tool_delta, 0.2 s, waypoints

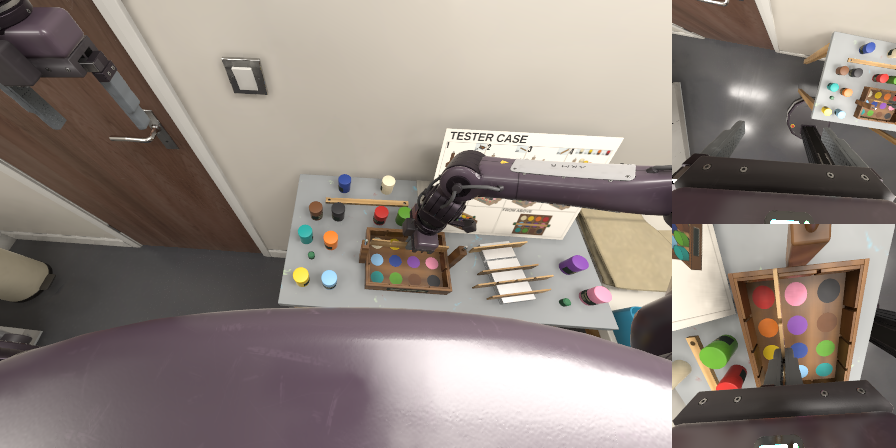R 200 657 285, -7 100 0, -8 0 -100, 3. L -333 256 301, 0 100 0, 100 0 0, 110. Base. Head 0 62. Camera 729, 0 88 47, 100 0 0

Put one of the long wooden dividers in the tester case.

R500500505500505500497 L500500500 B500500500 E500500
